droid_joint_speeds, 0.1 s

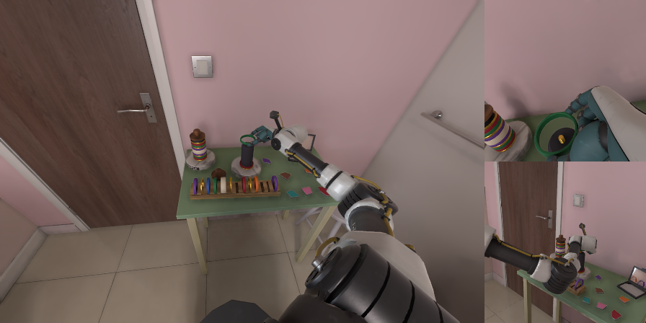R joints 11 63 86 62 -35 64, 566 -559 187, 60 51 -62, 65 -76 0, 41, tips 15 9 124, 15 86 126, 6 45 62, -10 43 56, -22 41 51. Torso joints 302. Head -41 38. Camera 90 -63 650, 55 -52 -66, -66 -75 4

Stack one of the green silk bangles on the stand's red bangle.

[-0.10, -0.10, -0.15, 0.22, 0.31, -0.23, 0.72, 0.000, 0.000, 0.000, 0.000, 0.000, 0.000, 0.000, 0.000, 0.000, 0.000, 0.000, 0.000, 0.000, 0.000, 0.000, 0.000, 0.00, 0.00]
